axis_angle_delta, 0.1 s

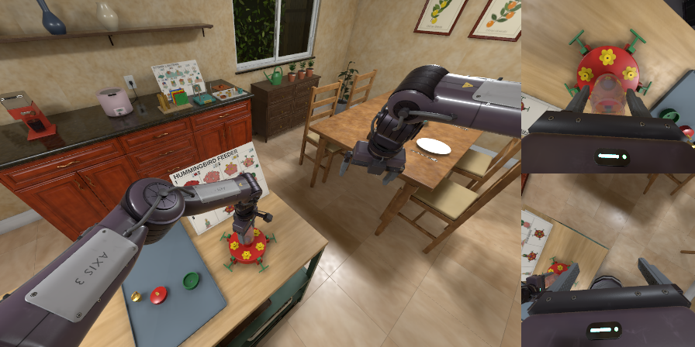R 549 -342 413, 27 -11 -96, -38 -92 -1, 110. L 573 18 106, 0 0 -100, -87 50 0, 68. Base. Camera 142 -9 804, 75 -5 -66, -7 -100 0

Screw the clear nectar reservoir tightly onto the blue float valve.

right position: 0.0 0.0 0.0
left position: 0.0 0.0 0.0; rotation: 0.01 0.01 1.00 5.0
